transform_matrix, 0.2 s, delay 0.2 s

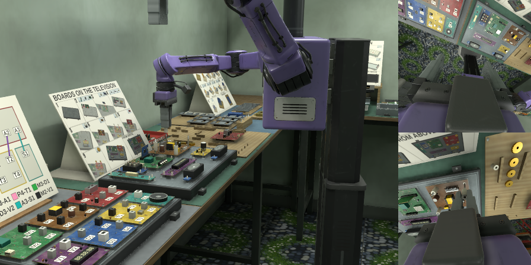R 475 -250 922, 0 0 -100, -21 -98 0, 13. L 407 196 1287, 0 0 -100, 0 -100 0, 94. Base. Camera 133 1513 1275, 12 -97 -21, -99 -13 1
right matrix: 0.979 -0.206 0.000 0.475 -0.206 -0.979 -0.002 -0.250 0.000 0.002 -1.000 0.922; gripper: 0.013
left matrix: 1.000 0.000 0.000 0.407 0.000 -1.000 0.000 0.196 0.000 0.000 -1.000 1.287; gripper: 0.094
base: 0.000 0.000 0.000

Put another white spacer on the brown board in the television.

right matrix: 0.979 -0.206 0.000 0.475 -0.206 -0.979 0.000 -0.250 0.000 0.000 -1.000 0.911; gripper: 0.000
